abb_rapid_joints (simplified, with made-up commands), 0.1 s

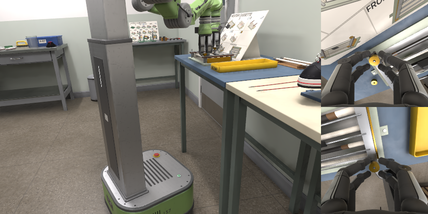R joints -28 -29 74 64 126 139 -84, 404 -29 890, 0 0 -100, -52 -85 0, 17, tips 18 -17 147, 18 17 147, -18 17 147, -18 -17 147. L joints -7 28 35 37 43 -124 88, 630 133 889, 0 0 -100, -79 -61 0, 17, tips 19 16 147, 18 -17 147, -18 -18 147, -18 17 147. Torso joints 732. Base. Camera -434 -1000 1055, 46 82 -35, 86 -51 -6
T_ROB_R: MoveAbsJ [-27.7,-29.4,74.4,63.7,126.4,139.4,-84.3], v10, fine, tool0;
T_ROB_R: g_MoveTo 17.2;
T_ROB_R: Set_thumb [18.2,-16.6,146.8];
T_ROB_R: Set_index [18.4,16.6,146.6];
T_ROB_R: Set_middle [-18.4,16.7,146.7];
T_ROB_R: Set_ring [-18.4,-17.0,146.6];
T_ROB_L: MoveAbsJ [-6.8,27.8,34.8,37.4,43.3,-124.1,87.6], v10, fine, tool0;
T_ROB_L: g_MoveTo 17.2;
T_ROB_L: Set_thumb [18.6,16.2,147.1];
T_ROB_L: Set_index [18.4,-17.0,146.9];
T_ROB_L: Set_middle [-18.4,-17.9,146.6];
T_ROB_L: Set_ring [-18.4,17.1,147.0];
Set_torso [731.7];
Set_base [0.0,0.0,0.0];

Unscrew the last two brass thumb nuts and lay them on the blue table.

T_ROB_R: MoveAbsJ [-27.7,-26.5,68.9,68.4,123.2,143.6,-57.6], v300, fine, tool0;
T_ROB_R: g_MoveTo 15.7;
T_ROB_R: Set_thumb [18.2,-15.5,146.8];
T_ROB_R: Set_index [18.4,16.6,146.7];
T_ROB_R: Set_middle [-18.4,16.6,146.8];
T_ROB_R: Set_ring [-18.4,-16.4,146.2];
T_ROB_L: MoveAbsJ [-6.8,28.8,32.0,40.1,44.3,-125.6,58.6], v150, fine, tool0;
T_ROB_L: g_MoveTo 16.2;
T_ROB_L: Set_thumb [18.8,16.0,147.2];
T_ROB_L: Set_index [18.4,-16.8,147.0];
T_ROB_L: Set_middle [-18.4,-16.3,146.7];
T_ROB_L: Set_ring [-18.4,16.9,147.1];
